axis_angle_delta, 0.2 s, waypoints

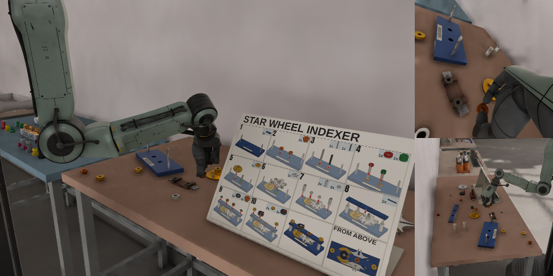R 469 28 52, 0 0 -100, 63 78 0, 9, tips 22 35 129, 24 73 131, 8 53 77, -14 51 68. Base. Camera 7 -821 442, 47 84 -27, 87 -49 -1

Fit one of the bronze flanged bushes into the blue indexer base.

position: 0.4 2.3 2.8; rotation: 0.00 0.00 -1.00 9.0; gripper: 0.0; thumb: 0.0 1.1 -0.5; index: 0.2 -1.0 -0.5; middle: 0.0 0.0 0.0; ring: 0.0 0.1 -0.1
